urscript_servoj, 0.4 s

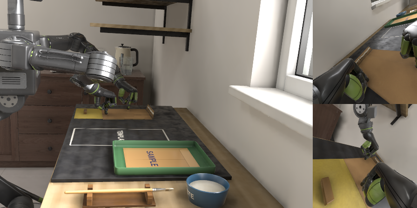R joints 87 29 -110 131 22 -67 89, 387 8 29, 19 10 -98, 82 53 21, 0, tips 21 44 80, 18 45 123, 6 43 74, -10 40 67, -22 39 60. L joints 97 48 -119 104 79 -17 28, 504 108 27, 0 -29 -96, -78 60 -18, 0, tips 21 -44 80, 17 -47 124, 6 -44 74, -10 -40 66, -22 -39 60. Torso joints 317. Base. Camera 216 -1454 413, 26 94 -22, 97 -25 6
servoj([1.5248, 0.5136, -1.9225, 2.2873, 0.3907, -1.1729, 1.5492]) # right
rq_move(255) # right
set_thumb([0.021, 0.044, 0.080]) # right
set_index([0.018, 0.045, 0.123]) # right
set_middle([0.006, 0.043, 0.074]) # right
set_ring([-0.010, 0.040, 0.067]) # right
set_little([-0.022, 0.039, 0.060]) # right
servoj([1.6861, 0.8441, -2.0771, 1.8165, 1.3842, -0.2923, 0.4962]) # left
rq_move(255) # left
set_thumb([0.021, -0.044, 0.080]) # left
set_index([0.017, -0.047, 0.124]) # left
set_middle([0.006, -0.044, 0.074]) # left
set_ring([-0.010, -0.040, 0.066]) # left
set_little([-0.022, -0.039, 0.060]) # left
set_torso([0.317])
set_base([0.000, 0.000, 0.0000])

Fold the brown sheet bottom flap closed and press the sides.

servoj([1.4999, 0.5061, -1.9453, 2.2832, 0.3914, -1.1720, 1.5490]) # right
set_thumb([0.022, 0.044, 0.081]) # right
set_index([0.022, 0.025, 0.112]) # right
set_middle([0.007, 0.044, 0.074]) # right
servoj([1.6695, 0.8310, -2.0860, 1.7954, 1.3891, -0.2885, 0.4868]) # left
set_thumb([0.022, -0.045, 0.080]) # left
set_index([0.014, -0.062, 0.127]) # left
set_middle([0.006, -0.043, 0.075]) # left
set_little([-0.022, -0.038, 0.060]) # left
set_base([0.000, 0.000, 0.0003])
